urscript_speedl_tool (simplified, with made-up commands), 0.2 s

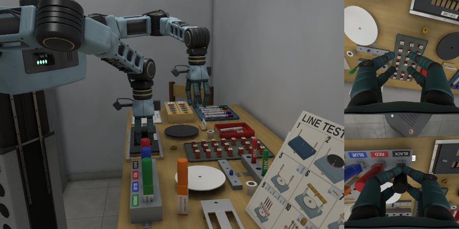R -95 352 910, 0 100 1, -9 -1 100, 0, tips 19 -6 128, 19 9 131, -19 5 129, -19 -6 129. L 82 271 1039, 1 100 0, -28 0 96, 26, tips 19 21 131, 19 -21 131, -19 -20 131, -19 20 131. Base. Camera 487, -1 29 96, 100 2 0

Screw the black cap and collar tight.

right: speedl(in_tool([0.002, 0.000, -0.001, 0.01, 0.00, 0.01]), a=5)
right: rq_move(208)
right: set_thumb([0.002, -0.013, 0.001])
right: set_index([0.000, 0.008, 0.001])
right: set_middle([0.000, 0.011, 0.002])
right: set_ring([0.000, -0.021, 0.003])
left: speedl(in_tool([0.000, 0.000, 0.000, 0.00, 0.00, 0.00]), a=5)
left: rq_move(196)
left: set_thumb([0.000, 0.000, 0.000])
left: set_index([0.000, 0.000, 0.000])
left: set_middle([0.000, 0.000, 0.000])
left: set_ring([0.000, 0.000, 0.000])
set_base([0.000, 0.000, 0.00])
